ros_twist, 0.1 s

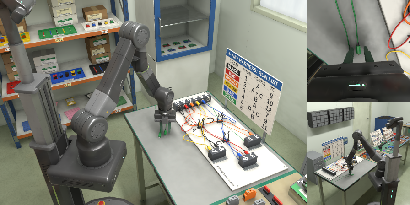R 327 326 25, 0 0 -100, 99 12 0, 31. Base. Camera 559 -887 1054, -19 80 -56, 98 21 -4

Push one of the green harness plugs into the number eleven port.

twist: {linear: {x: 0.001, y: 0.005, z: -0.007}, angular: {x: 0.00, y: 0.00, z: 0.00}}
gripper: {position: 0.031}
cmd_vel: {linear: {x: 0.000, y: 0.000}, angular: {z: 0.00}}
